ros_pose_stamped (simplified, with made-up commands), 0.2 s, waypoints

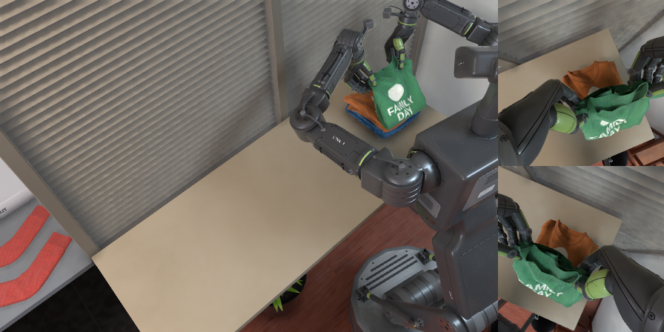R 494 -177 183, -69 21 -69, 73 15 -67, 3, tips 16 39 124, 22 56 125, 5 56 125, -12 51 122, -27 52 109. L 475 -50 187, -55 -45 -70, -74 -14 66, 1, tips 15 -40 123, 19 -58 125, 4 -55 125, -13 -51 122, -28 -52 110. Base. Camera -394 756 1290, 57 -21 -79, -48 -87 -12
right_pose: {position: {x: 0.4942, y: -0.1774, z: 0.1830}, orientation: {x: -0.630, y: -0.671, z: 0.171, w: 0.352}}
right_gripper: {position: 0.0026}
right_thumb: {thumb_x: 0.0162, thumb_y: 0.0386, thumb_z: 0.1238}
right_index: {index_x: 0.0223, index_y: 0.0562, index_z: 0.1251}
right_middle: {middle_x: 0.0049, middle_y: 0.0562, middle_z: 0.1246}
right_ring: {ring_x: -0.0123, ring_y: 0.0508, ring_z: 0.1216}
right_little: {little_x: -0.0271, little_y: 0.0524, little_z: 0.1093}
left_pose: {position: {x: 0.4745, y: -0.0496, z: 0.1872}, orientation: {x: 0.749, y: -0.540, z: -0.096, w: 0.372}}
left_gripper: {position: 0.0014}
left_thumb: {thumb_x: 0.0147, thumb_y: -0.0401, thumb_z: 0.1230}
left_index: {index_x: 0.0193, index_y: -0.0577, index_z: 0.1254}
left_middle: {middle_x: 0.0042, middle_y: -0.0553, middle_z: 0.1252}
left_ring: {ring_x: -0.0125, ring_y: -0.0505, ring_z: 0.1220}
left_little: {little_x: -0.0276, little_y: -0.0516, little_z: 0.1096}
base: {forward: 0.0000, left: 0.0000, turn_left: 0.000}

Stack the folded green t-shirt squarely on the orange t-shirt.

right_pose: {position: {x: 0.5125, y: -0.1736, z: 0.1667}, orientation: {x: -0.632, y: -0.674, z: 0.163, w: 0.347}}
right_gripper: {position: 0.0000}
right_thumb: {thumb_x: 0.0185, thumb_y: 0.0658, thumb_z: 0.1111}
right_index: {index_x: 0.0200, index_y: 0.0415, index_z: 0.1191}
right_middle: {middle_x: 0.0049, middle_y: 0.0483, middle_z: 0.1210}
right_ring: {ring_x: -0.0122, ring_y: 0.0512, ring_z: 0.1217}
right_little: {little_x: -0.0271, little_y: 0.0523, little_z: 0.1093}
left_pose: {position: {x: 0.4925, y: -0.0468, z: 0.1707}, orientation: {x: 0.750, y: -0.542, z: -0.090, w: 0.367}}
left_gripper: {position: 0.0000}
left_thumb: {thumb_x: 0.0181, thumb_y: -0.0646, thumb_z: 0.1117}
left_index: {index_x: 0.0202, index_y: -0.0415, index_z: 0.1193}
left_middle: {middle_x: 0.0047, middle_y: -0.0469, middle_z: 0.1212}
left_little: {little_x: -0.0274, little_y: -0.0525, little_z: 0.1096}
base: {forward: -0.0003, left: 0.0004, turn_left: 0.000}
